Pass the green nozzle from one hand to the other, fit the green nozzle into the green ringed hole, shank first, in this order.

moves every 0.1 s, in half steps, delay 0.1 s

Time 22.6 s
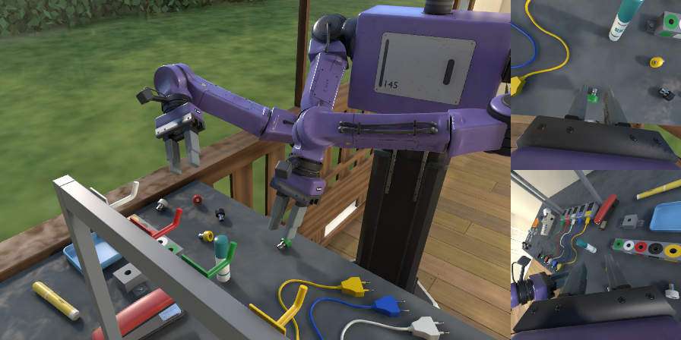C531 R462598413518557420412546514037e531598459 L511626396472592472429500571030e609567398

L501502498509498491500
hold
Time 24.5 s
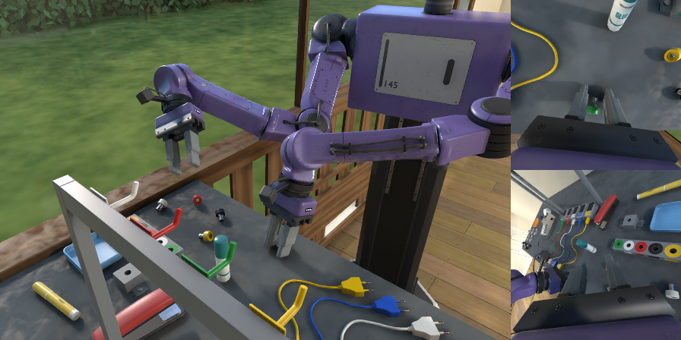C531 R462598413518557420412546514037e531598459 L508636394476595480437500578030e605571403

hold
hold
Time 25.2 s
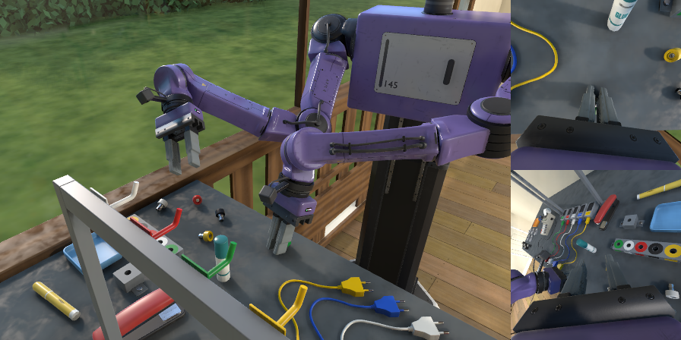C531 R462598413518557419412546513037e531598459 L508635394476595480437500578010e605571403

R518506505482484524500 L490470506521480511500
R519508506478480529500e518526517 L486472508529472513500
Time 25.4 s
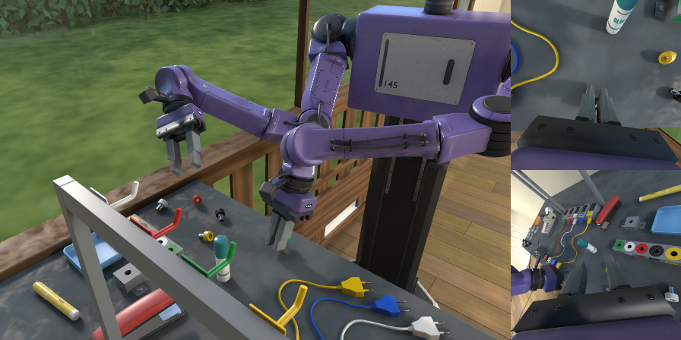C531 R463598413518555418410543509037e531599459 L508633395475595482435497576010e605570402

R522508505477478531500e516534525 L483474511533468515500
R523508508476478532500e513538530 L481474510534468516500
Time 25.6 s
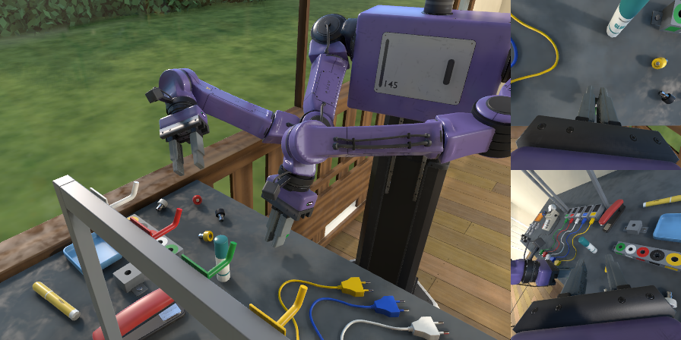C531 R465598414518551416407536502037e533600460 L507630395473595487430490571010e606570402

R523508508476478532500e515538531 L478476511534468516500
R525506509476478532500 L476476510533468518500
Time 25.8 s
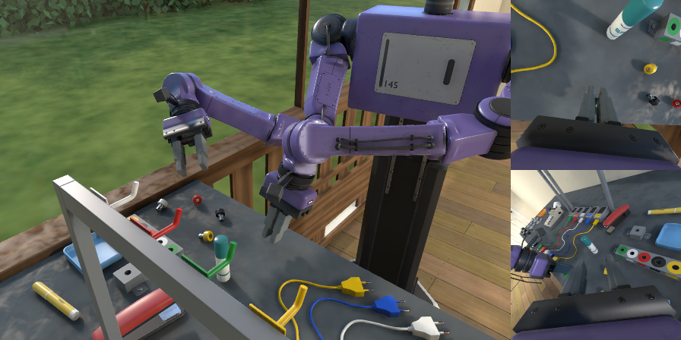C531 R467599414519548414404527494037e534604462 L505628396470595494425480563010e606571402

R526508507476478532500 L476476510534468516500
R526508507474476531500 L475476509532466517500
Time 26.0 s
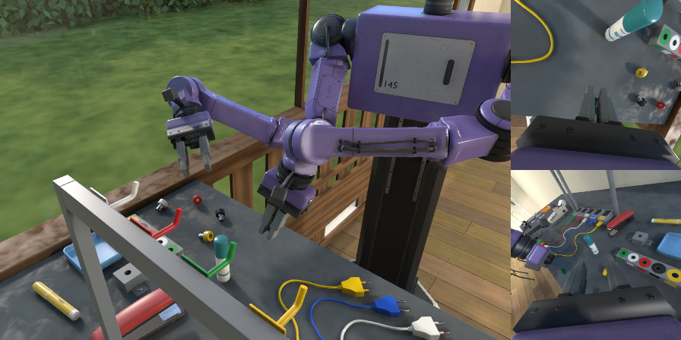C531 R468600415520544412402518487037e536606465 L504626397466594500421471554010e606572402

R525508504474476531500e512528529 L475478509533468515500
R524508506476476532500e510528533 L474480511534468516500
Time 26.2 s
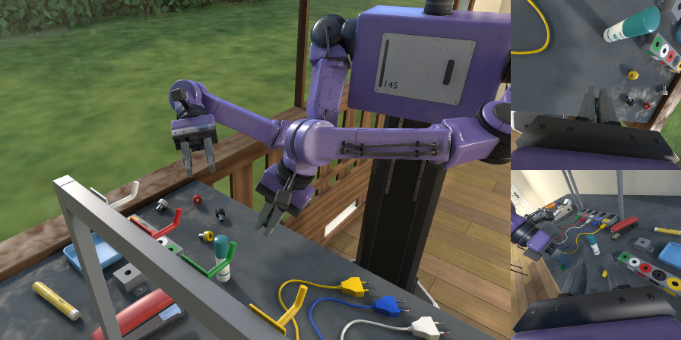C531 R471600415521540411402507480037e537608466 L502624398461592505418463543010e607573402

R524508506476478532500e508530536 L472480510534468516500
R527508505476478532500e508528536 L471480512533468518500
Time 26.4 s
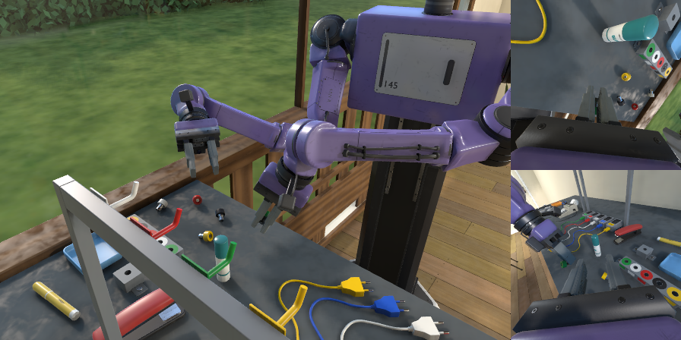C531 R472601416524535410404497473037e538611469 L499623399457590510416456532010e607574402

R527510505474478531500 L471480512533466518500
R528508504476478532500 L469482511533466518500
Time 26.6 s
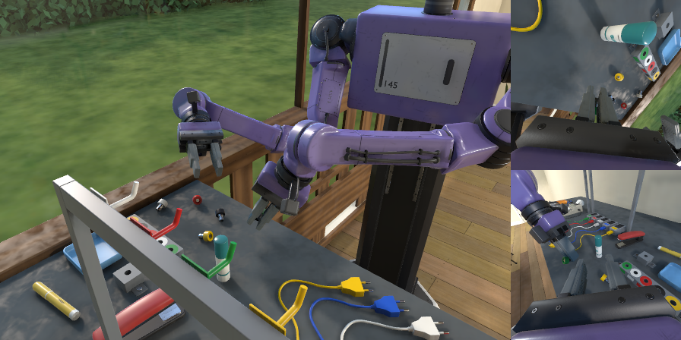C531 R474602416527532409406486468037e539613471 L497621399451586514416449519010e607576402

R528508504476478532500e503524536 L470482509533468518500
R527508501476478532500e499526543 L468482508533468515500
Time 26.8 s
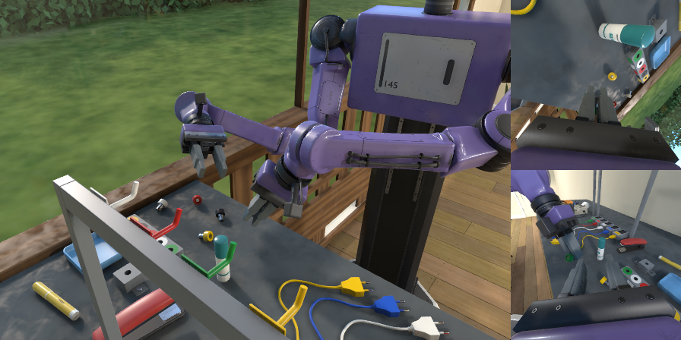C531 R477603416530528409410475463037e540615474 L495620400446582517417444506010e608578403

R527510501476476532500e496526546 L468482508533468515500
R528510499477478531500e496520537 L469482511533468515500
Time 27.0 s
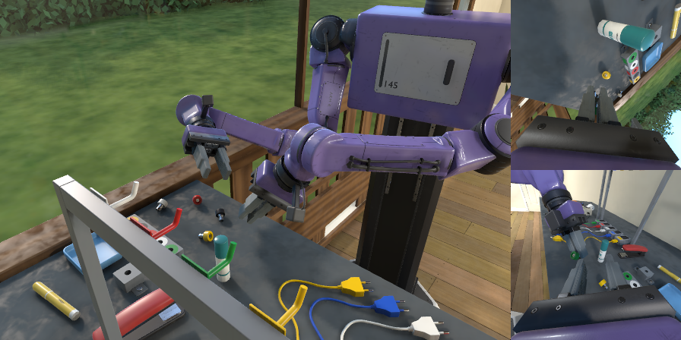C531 R479603416533525409416464460037e540617477 L492618401440578520420440493010e608580404

R526508498478478529500e499514527 L470484509532470517500
R522508496479482525500 L474486506528472515500
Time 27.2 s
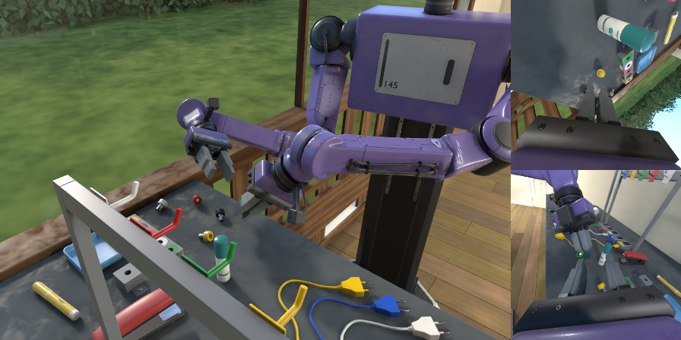C531 R481604416537522410422454457037e539619480 L490617402436574521423439481010e607582405

R519506494481484522500 L478488504525476513500
R515506490487488516500 L483492502519482510500
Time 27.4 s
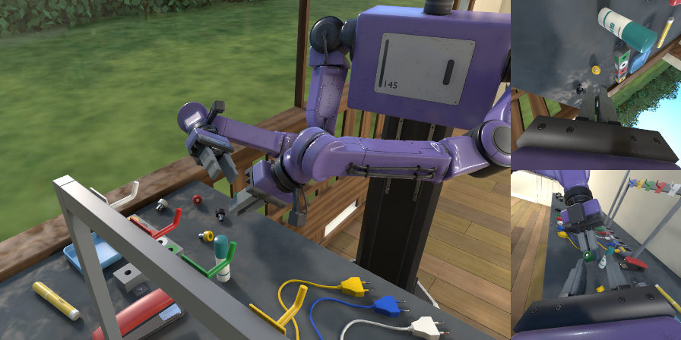C531 R483605416540520410428446456037e539619482 L487616403431569522428438469010e608584406

R513504489492492511500 L487494502514486508500
L492496502
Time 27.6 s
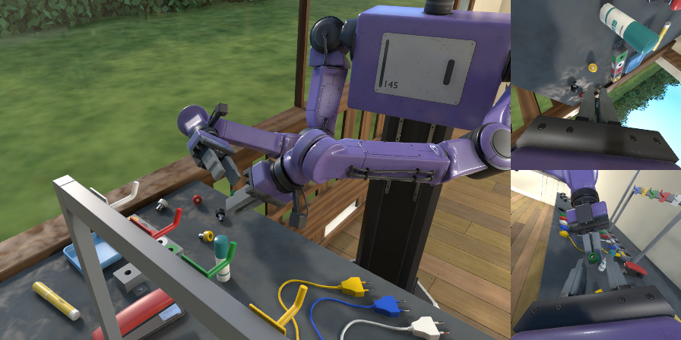C531 R484605415542518411433440456037e539620483 L486615403427565522432438461010e608585407

hold
hold
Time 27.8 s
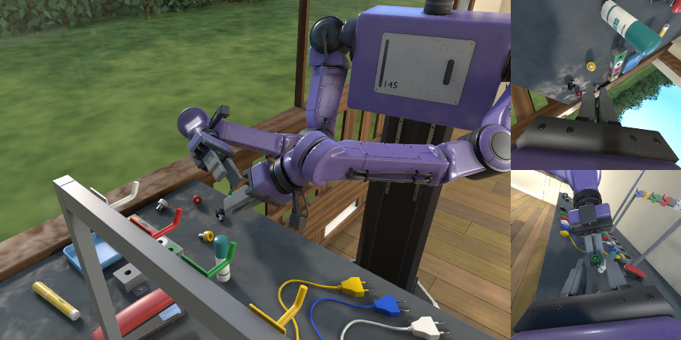C531 R485606415543517412435438456037e539620483 L485614403426563521435438457010e608586407

hold
hold
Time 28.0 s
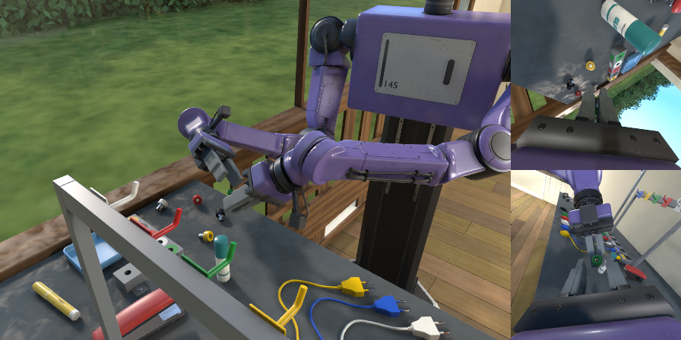C531 R485606414544517412436438456037e539620483 L485614403425563521435438457010e608586408

R505500491
R510502482
R513502475498502499500
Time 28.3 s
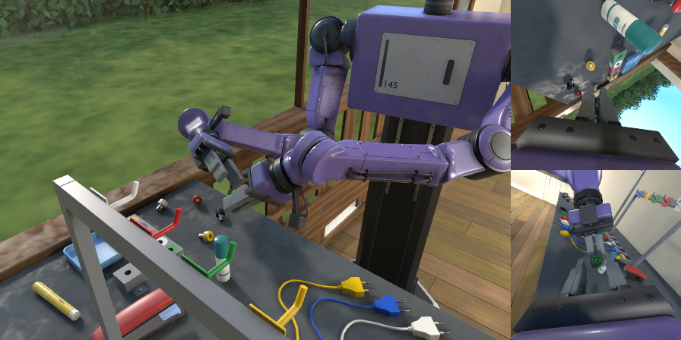C531 R486606414544517412436438456037e540620483 L484614403425563521435438457010e608586408

R515504472
R514502474
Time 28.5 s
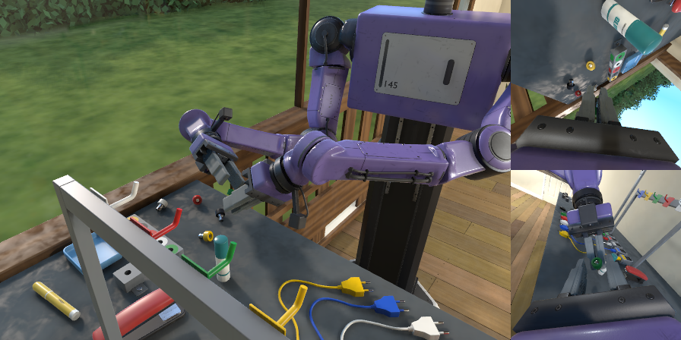C531 R487606412543517411435438456037e541619482 L485614403425563521435438457010e608586408

R512502477
R510502482
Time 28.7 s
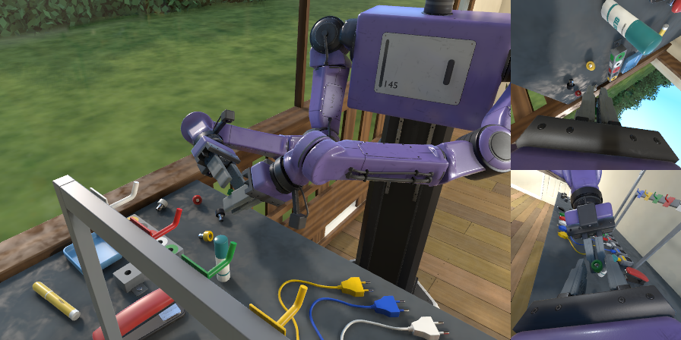C531 R488606409543517411435438457037e542619480 L485614403425563521435438457010e608586408

R508502486
Re501502503
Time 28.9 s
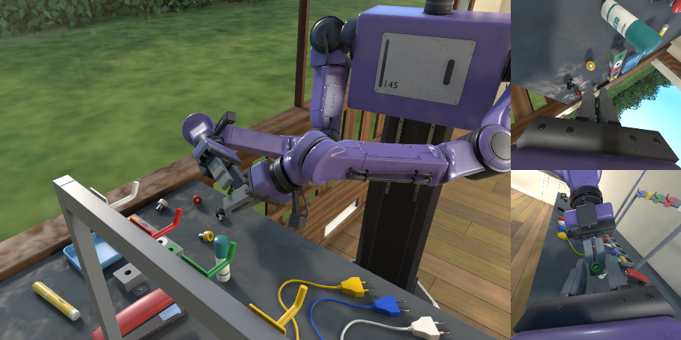C531 R489606408543517411435438457037e543619479 L485614403425563521435438457010e608586408

hold
hold
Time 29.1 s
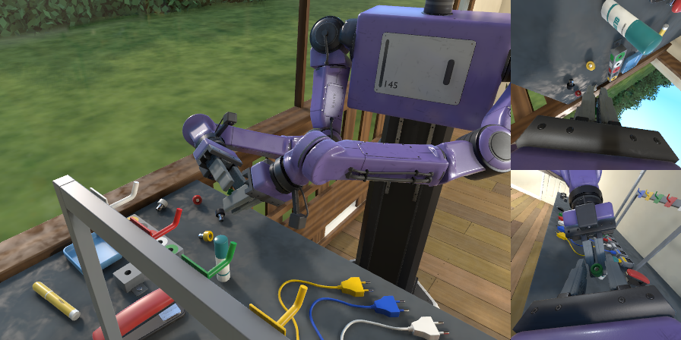C531 R489607407543517411435438457037e543618479 L485614403425563521435438457010e608586408

R500500500500500500464
hold
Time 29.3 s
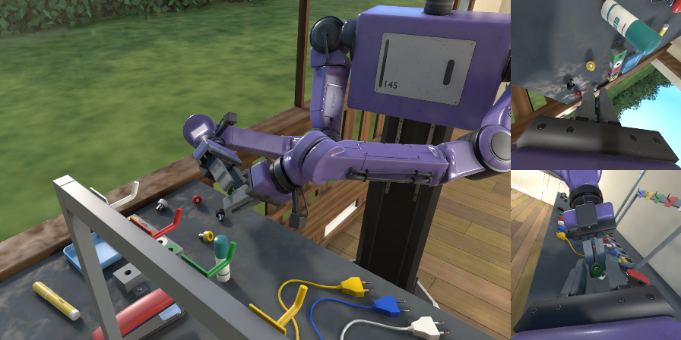C531 R489607407543517411435438457037e543619480 L485614403426563521435438457010e608586408

hold
hold
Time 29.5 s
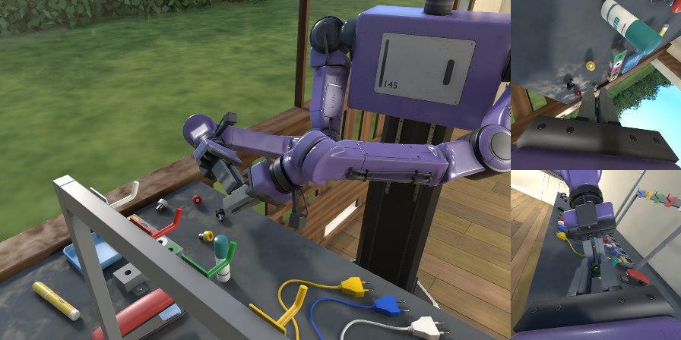C531 R489607407543517411435438457021e543619480 L485614403425563521435438457010e608586408

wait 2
L502500501500500500519
hold
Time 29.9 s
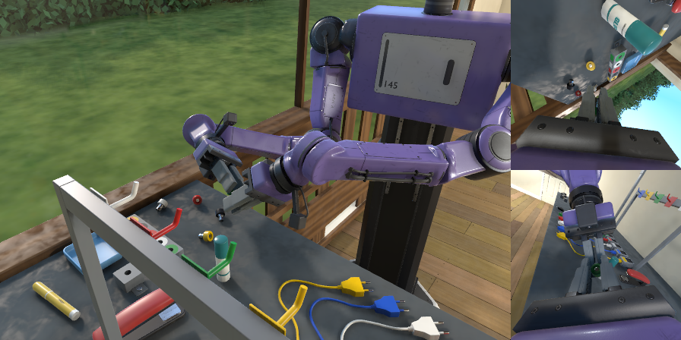C531 R489607407543517411435438457021e543619480 L485614403425563521435438457010e608586408

hold
hold
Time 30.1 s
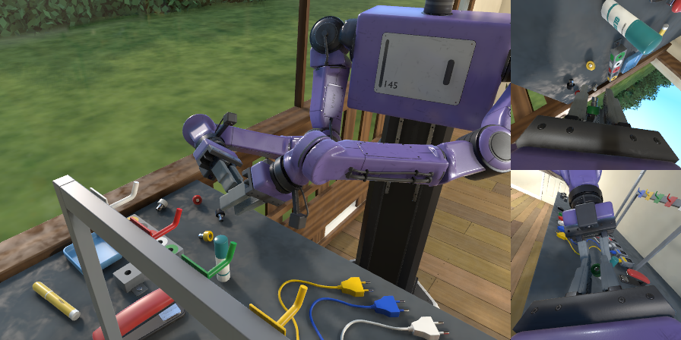C531 R489607407543517411435438457021e543619480 L485614403425563521435438457029e608586408

L508492498
L523480495
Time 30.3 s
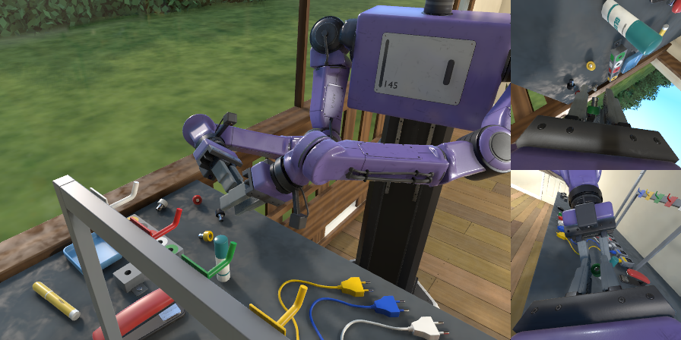C531 R489607407543517411435438457021e543619480 L485614403425563521435438457029e608586407

R496496498503502499500 L543470487500500500522
R488490496507506495500 L561462481
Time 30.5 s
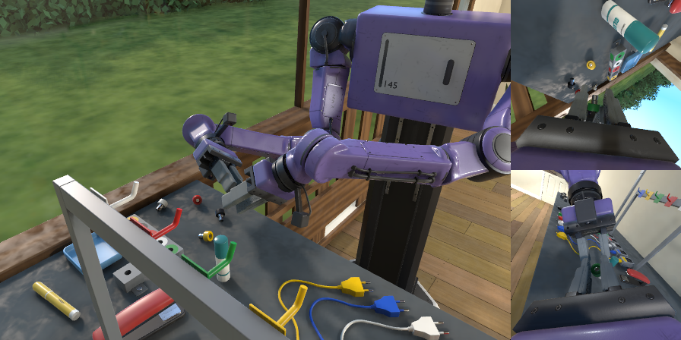C531 R489607407543517411435438457021e543619480 L486613403426563521435438457030e609587407

R473488487513512489500 L563466480500500500540
R454492475521516482500 L556474480500500500540
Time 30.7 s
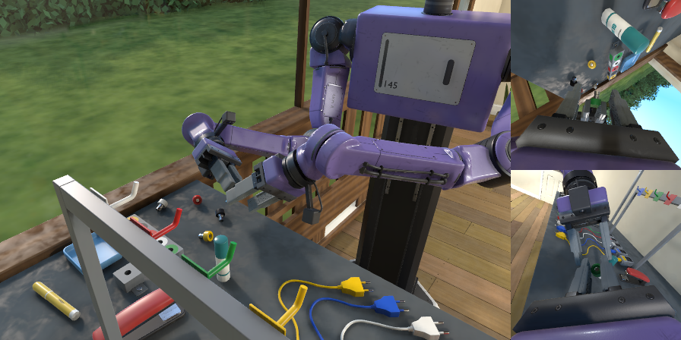C531 R488606407542518411433439457021e543619479 L491610401425563521435438457066e613588403

R439498465527520476500 L539486487502500501513
R430504457531524471500
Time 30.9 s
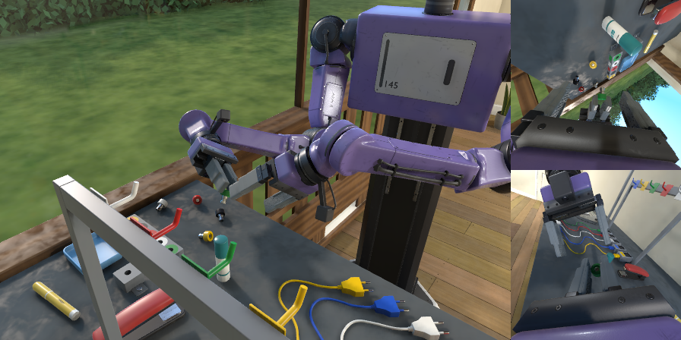C531 R484605405539521410428446456021e541617478 L496608399425563520435437457094e618589400

R426510456533526472500
R426516456534528471500 L503500499
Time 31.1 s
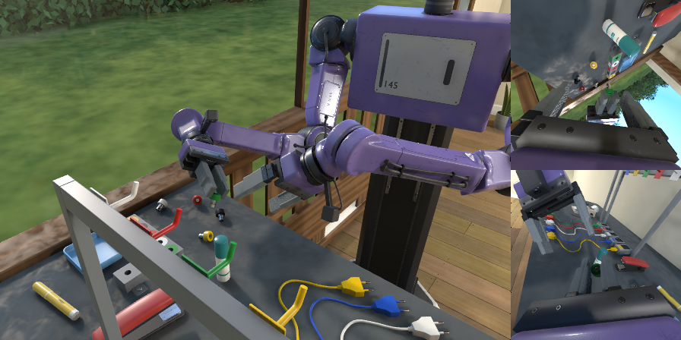C531 R478606401535526410422456457021e538615475 L498607399425563521435437456094e620589399

R428520456533526472500
R431524456534526471500
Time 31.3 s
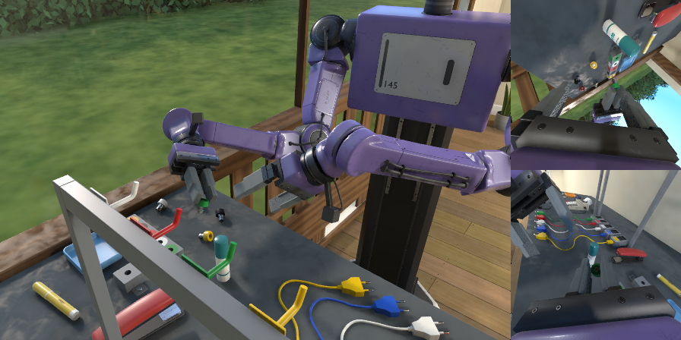C531 R472607398531531410415466459021e534612472 L498607399425563521435438456094e620589399

R433530457533526472500 L500500500
R435536460533526472500
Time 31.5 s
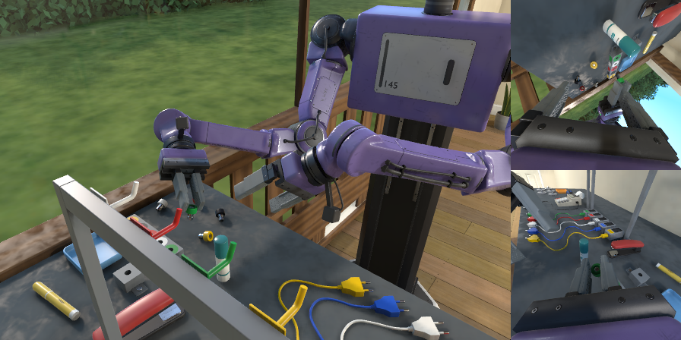C531 R467609394528537411410477462021e530608469 L498607399425563521435438456094e620590399

R441542466531526476500e469448465
R453546473527522480500e477452467
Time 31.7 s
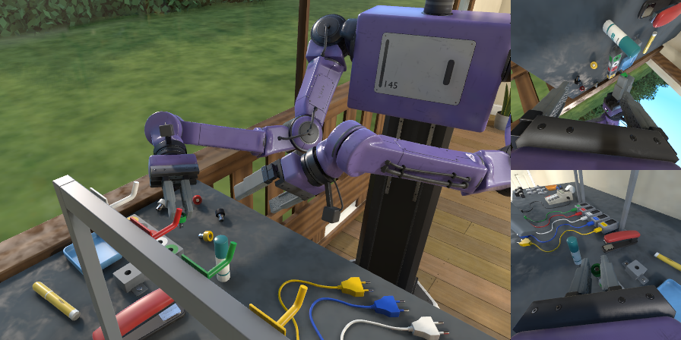C531 R462612391525543413406488467021e527605466 L498607399425563521435438456094e620590399

R468546478519516485500
R481544485
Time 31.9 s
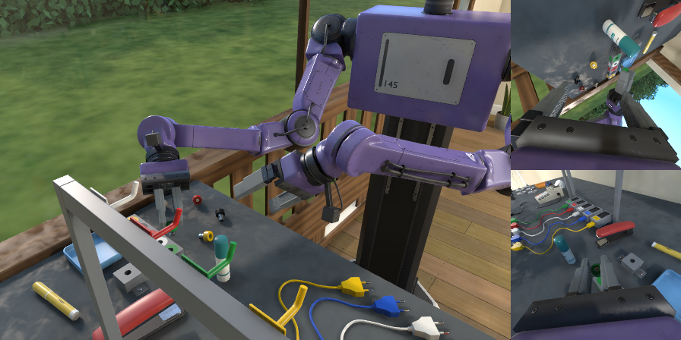C531 R458615389523548415404496472021e524600464 L498607399425563521435438456094e620589399

R489534492
R495522497
